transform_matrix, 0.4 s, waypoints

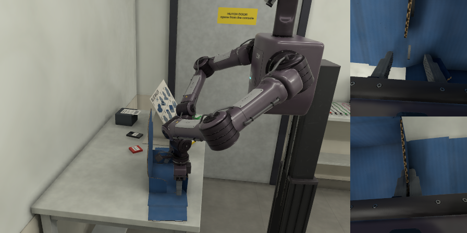R 473 -117 20, 44 2 -90, 4 -100 0, 2. L 407 112 29, 0 0 -100, 4 -100 0, 56. Base. Camera 407 1116 742, 2 -93 -37, -100 -4 3
right matrix: 0.896 0.044 0.442 0.473 0.038 -0.999 0.023 -0.117 0.443 -0.004 -0.897 0.020; gripper: 0.002
left matrix: 0.999 0.043 0.002 0.407 0.043 -0.999 0.000 0.112 0.002 0.000 -1.000 0.029; gripper: 0.056
base: 0.000 0.000 0.000

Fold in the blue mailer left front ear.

right matrix: 0.896 0.042 0.442 0.473 0.037 -0.999 0.019 -0.118 0.442 -0.001 -0.897 0.012; gripper: 0.000
left matrix: 0.999 0.042 0.001 0.418 0.042 -0.999 -0.001 0.163 0.001 0.001 -1.000 0.028
